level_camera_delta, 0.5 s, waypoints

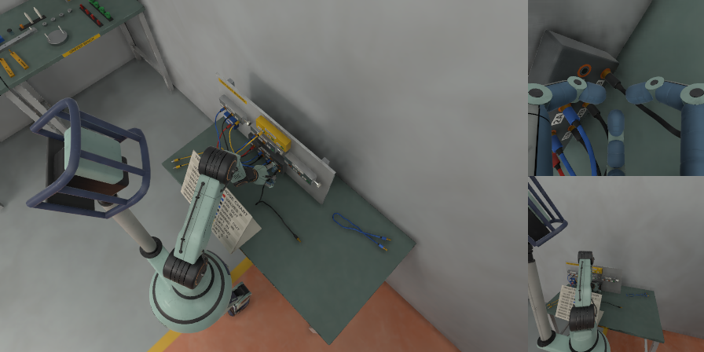R 10 1420 680, 57 72 39, -50 68 -54, 23, tips 0 -20 133, 17 10 133, -17 10 133. Base. Camera 2278, -2 90 43, 100 2 0

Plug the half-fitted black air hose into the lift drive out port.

R538491432517563518500t500500500i500500500m499501499 B500500500
